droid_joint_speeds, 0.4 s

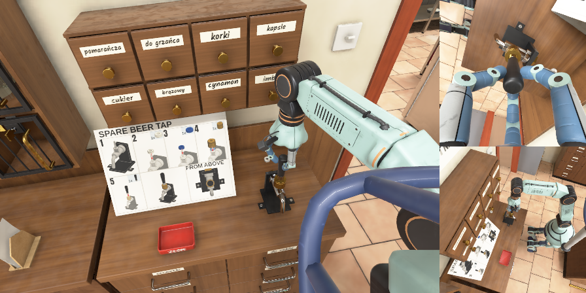R joints -7 6 69 -1 92 20, 466 48 216, 0 0 -100, 97 -23 0, 22, tips 0 -18 146, 16 11 146, -16 10 146. Torso joints 109. Base. Camera 65 345 746, 69 -20 -69, -33 -94 -6

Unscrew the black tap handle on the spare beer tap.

[0.01, 0.00, -0.01, 0.00, 0.01, -2.09, 0.95, 0.000, 0.000, 0.000, 0.000, -0.003, -0.001, 0.000, 0.000, 0.000, 0.000, 0.000, 0.000, 0.000]
